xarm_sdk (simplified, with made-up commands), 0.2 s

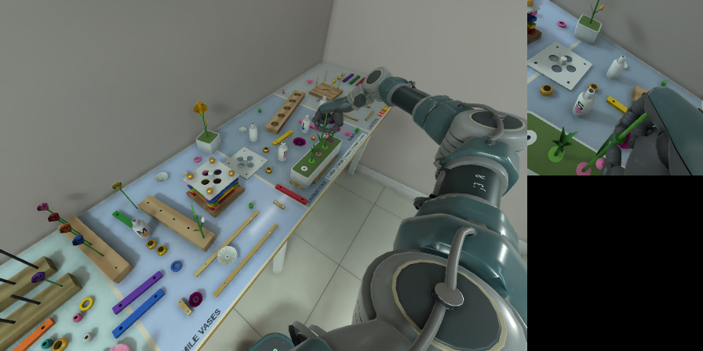R 511 -568 155, -1 18 -98, 94 34 5, 0, tips 18 35 106, 19 53 108, 6 44 70, -10 41 62, -21 40 56. Base. Head -34 49. Camera 117 -51 629, 54 -37 -75, -56 -83 0
arm.set_servo_cartesian([510.7, -568.2, 155.1, 176.9, -10.1, 110.2])
arm.set_gripper_position(0)
arm.move_thumb(17.9, 35.3, 105.7)
arm.move_index(19.0, 52.7, 107.7)
arm.move_middle(6.3, 43.5, 70.1)
arm.move_ring(-9.6, 40.6, 62.3)
arm.move_little(-21.5, 39.9, 56.1)
base.move(0.0, 0.0, 0.0)
head.move(-34.4, 48.6)

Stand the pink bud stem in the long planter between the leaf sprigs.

arm.set_servo_cartesian([510.3, -568.5, 145.1, 176.9, -10.1, 110.1])
arm.set_gripper_position(1)
arm.move_thumb(17.6, 36.0, 105.6)
arm.move_index(19.8, 51.6, 107.1)
arm.move_middle(6.2, 43.6, 70.1)
arm.move_ring(-9.6, 40.7, 62.2)
arm.move_little(-21.3, 39.9, 56.0)
base.move(-0.1, -0.1, 0.0)
